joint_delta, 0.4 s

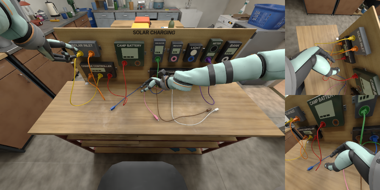R joints 106 59 -107 116 -147 17 -35, 483 1 154, -18 82 -54, 97 4 -26, 13, tips 13 21 105, 13 57 105, 6 37 62. L joints 145 93 -117 121 117 -75 -164, 497 262 332, 70 -55 -45, 0 -64 77, 11, tips 13 -23 104, 13 -56 106, 6 -37 62. Torso joints 245. Base. Head 0 42. Camera 140 1 506, 65 0 -76, 0 -100 0

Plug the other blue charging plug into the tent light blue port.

R545501439508541436286499t500500500i500500500m500500500 L502501501499503497500499t500500500i500499500m500500500 T498 B500500500
